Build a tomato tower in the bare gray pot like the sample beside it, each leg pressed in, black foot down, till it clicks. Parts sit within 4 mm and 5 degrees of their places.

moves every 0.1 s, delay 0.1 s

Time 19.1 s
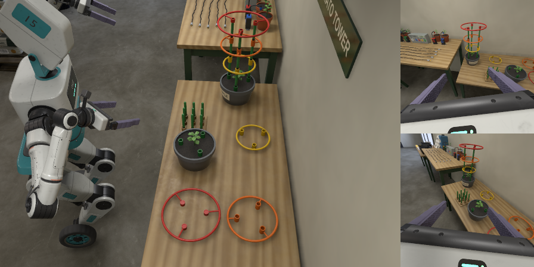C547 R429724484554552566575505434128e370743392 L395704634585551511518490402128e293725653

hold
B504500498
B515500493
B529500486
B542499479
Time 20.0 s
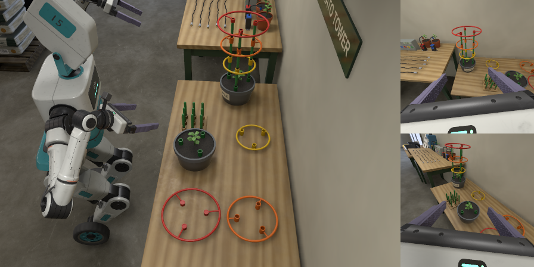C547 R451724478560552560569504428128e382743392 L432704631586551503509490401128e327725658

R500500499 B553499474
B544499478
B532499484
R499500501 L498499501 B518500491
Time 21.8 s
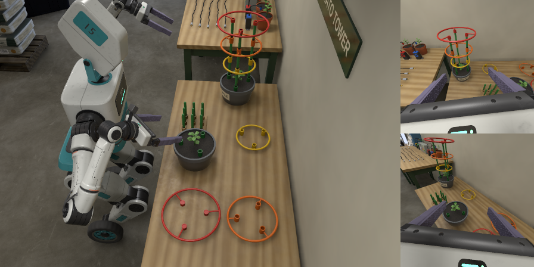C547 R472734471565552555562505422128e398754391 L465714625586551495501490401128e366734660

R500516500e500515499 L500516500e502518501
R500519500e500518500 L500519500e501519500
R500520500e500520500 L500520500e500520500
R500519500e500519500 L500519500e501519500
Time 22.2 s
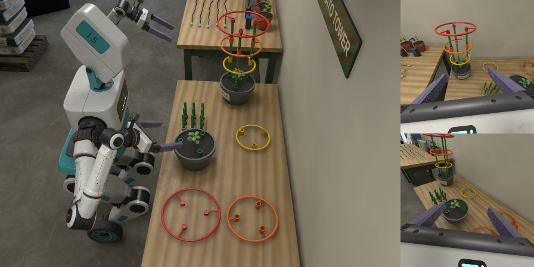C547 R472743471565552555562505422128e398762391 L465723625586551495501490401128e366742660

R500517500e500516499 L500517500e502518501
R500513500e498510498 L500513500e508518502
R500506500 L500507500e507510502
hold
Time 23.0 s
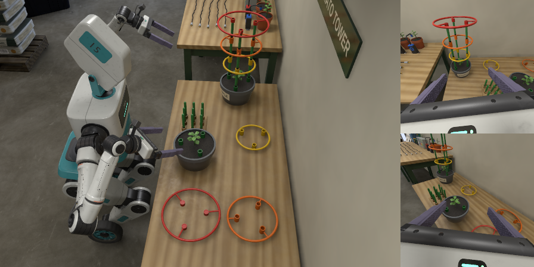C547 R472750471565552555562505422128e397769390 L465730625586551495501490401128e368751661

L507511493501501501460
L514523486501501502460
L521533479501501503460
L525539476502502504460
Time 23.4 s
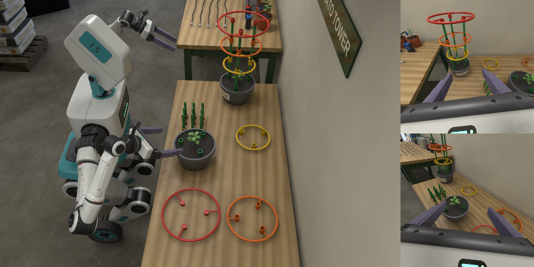C547 R472751471565552555562505422128e397769390 L469737621585553495500491400081e369751661

L531540480502502504460
L536538486502502504477
L538537486502502504500
L536537481502502503500
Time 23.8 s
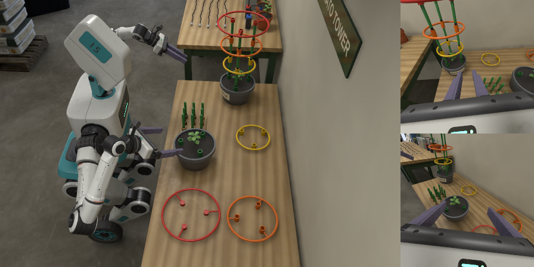C547 R472751471565552555562505422128e397769390 L484754613581558494497494400030e379749663

L532537476502502503500
L527538472502502503500
L523540469502501504500
L518541468502501504500
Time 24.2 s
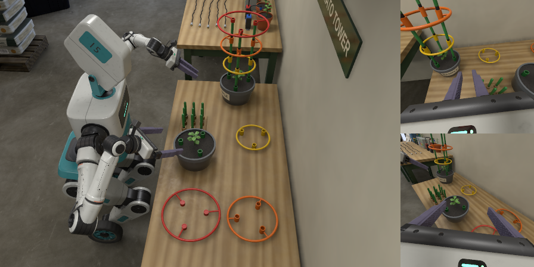C547 R472751471565552555562505422128e397769390 L497771602578563494494497400030e401754664

L513542467502502504500
L508543468502502504500e534519487
L509536474502502503500
L512526482501502502500
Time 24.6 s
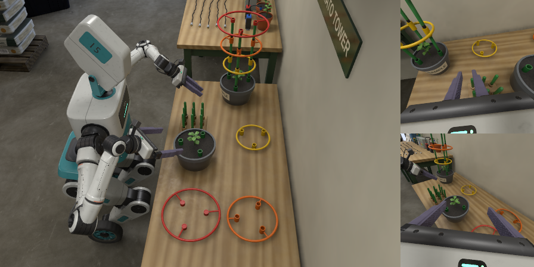C547 R472751471565552555562504422128e397769390 L503789588573568494492499400030e421764658

L508515491
L502506497500500501500
hold
hold
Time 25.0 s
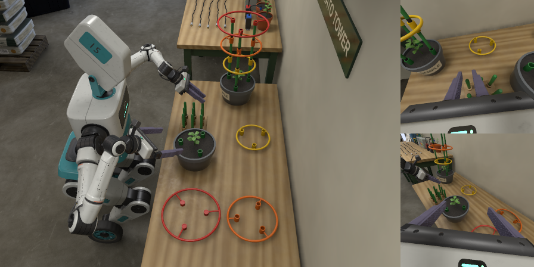C547 R472751471565552555562505422128e397769390 L505795584572569493491500400030e427768655

hold
hold
hold
L500499501
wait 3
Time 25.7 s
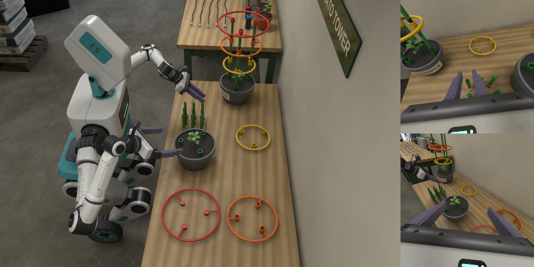C547 R472751471565552555562505422128e397769390 L505794584572569493491500400030e427768655

L502511500
L504522501
L505527502
L505528502
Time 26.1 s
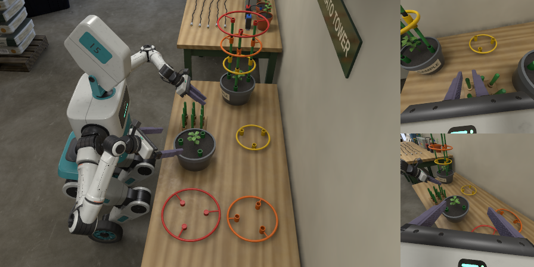C547 R472751471565552555562505422128e397769390 L507800585572569493491500400030e426769655

L505526501
L505523500
L504518499
L502513499
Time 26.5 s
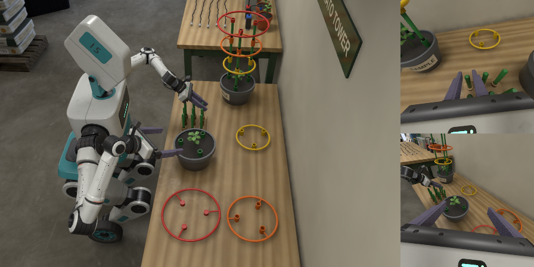C547 R472751471565552555562505422128e397769390 L509811585572569493491500400030e424773655

L501506500
hold
hold
L500500500500500500470
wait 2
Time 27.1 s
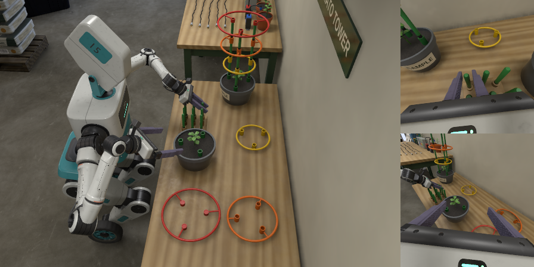C547 R472751471565552555562505422128e397769390 L509814585572569493491500400030e424775655

hold
hold
hold
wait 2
L500485500
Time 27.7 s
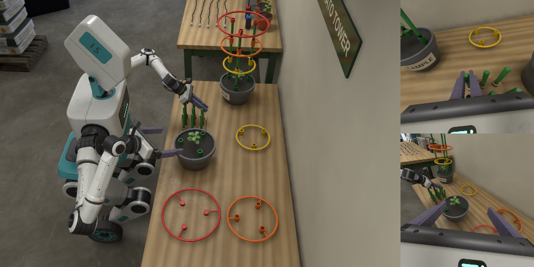C547 R472751471565552555562505422128e397769390 L509814585572569493491500400013e424775655

L501469499
L504460494500503500500
L510459485500506500500
L517465473500510500500e528490484
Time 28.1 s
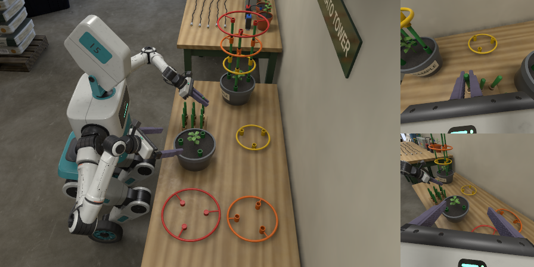C547 R472751471565552555562505422128e397769390 L511800583572569491488500401013e426772654

L521472462500513500500
L519477454500516499500
L514480450500517499500
L508482447500517499500
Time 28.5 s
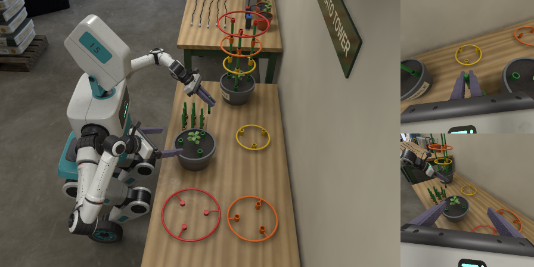C547 R472751471565552555562505422128e397769390 L519788566568569477468500405013e440769646

L504484446500516500500
L499487445499516500500
L495488445499516500500
L493489445500516499500
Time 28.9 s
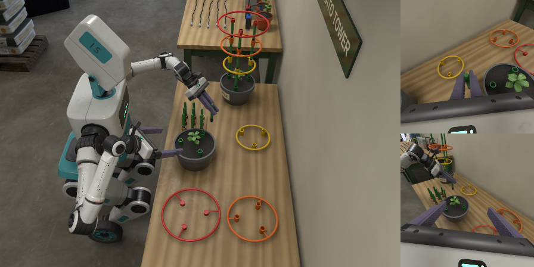C547 R472751471565552555562505422128e397769390 L520782542560569461445500416013e452768633

L491490445500516499500
L489492446499516500500
L488493448499515500500
L490494457500512500500
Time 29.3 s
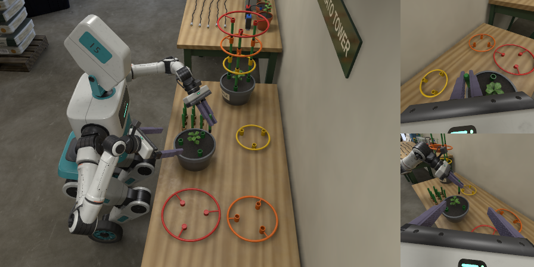C547 R472751471565552555562504422128e397769390 L516778518549569447427500432013e461766619

L492495470500509500500
L496497484
hold
L500500500
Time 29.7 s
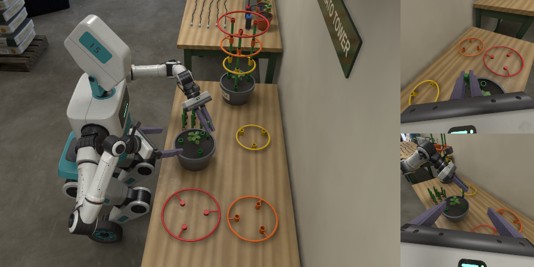C547 R472751471565552555562505422128e397769390 L513776506543569442420500440013e465764610

hold
L499500499
L492502490
L484503480
L479505474
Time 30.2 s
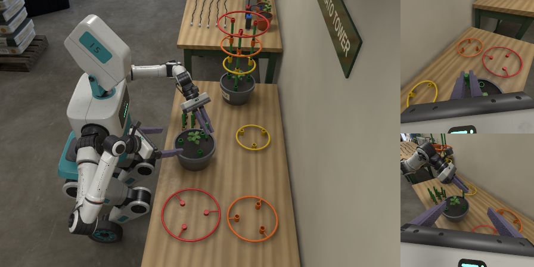C547 R472751471565552555562505422128e397769390 L511777504543569442420500440013e465764609

L480508475
L487511484
L495513494
L499512499499501500500
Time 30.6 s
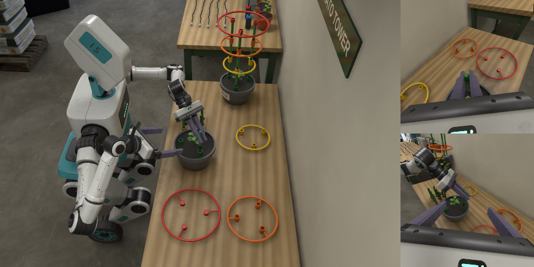C547 R472751471565552555562505422128e397769390 L504781495544569442420500440013e467765602

L500510500
L500511500
L500513500
L500514500
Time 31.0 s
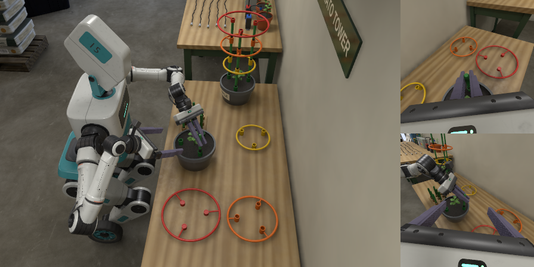C547 R472751471565552555562505422128e397769390 L504786495543569442420500440013e466768603

L500514500
L500517501
L501521501
L501521500e499504501
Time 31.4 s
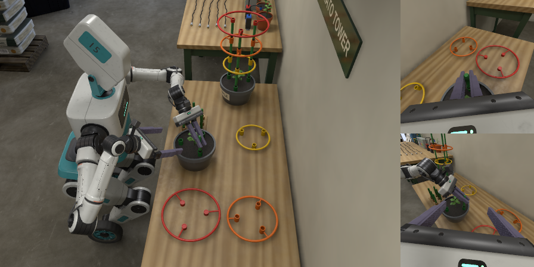C547 R471750471565552555562504422128e397769390 L504787495544567441420500441013e465770604

Le499504501
L501515501
L500509501
L500502501
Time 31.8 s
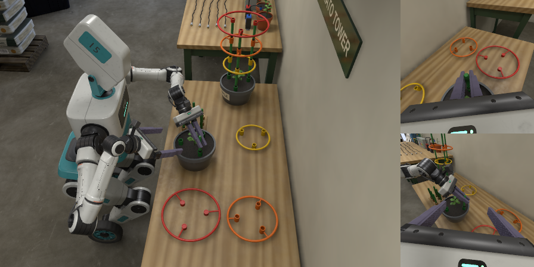C547 R471751471565552555562504422128e397769390 L504787494544567440420500441013e465770604

L500496501
L500494501
L500494501
hold
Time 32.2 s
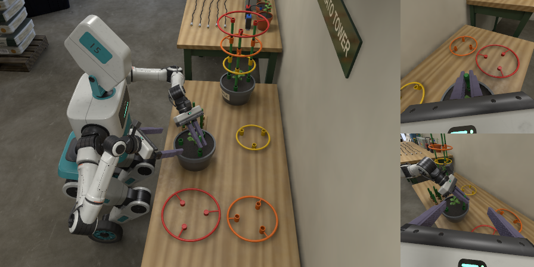C547 R472751471565552555562505422128e397769390 L504787495543569442420500440013e466769603

hold
L500497501
L500499501500500500517
L499500501
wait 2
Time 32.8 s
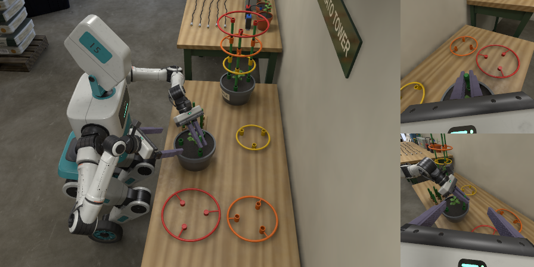C547 R472751471565552555562505422128e397769390 L504787495544568441420500440019e466769603

hold
hold
hold
hold
hold
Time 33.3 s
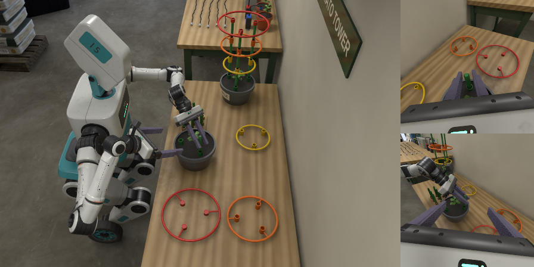C547 R472751471565552555562505422128e397769390 L504787495543569442420500440030e466769604

hold
hold
hold
L500501499
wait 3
L494488509
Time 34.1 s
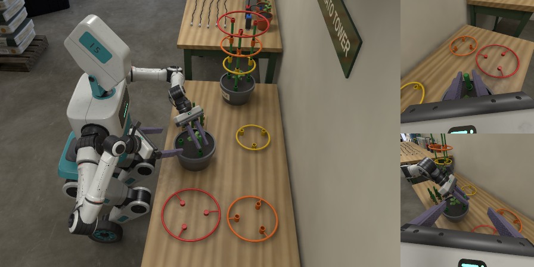C547 R472751471565552555562505422128e397769390 L504787495543569442420500440030e466769603

L488477518500499500500
L486472528500497500500
L489475535500495500500
L496487545500490500500
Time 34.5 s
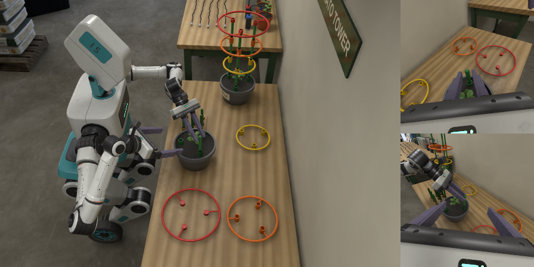C547 R472751471565552555562505422128e397769390 L500780502545569442421500439030e465765609

L503500553501485500500
L507508556501482501500
L508512556500481501500
L508516557500481500500
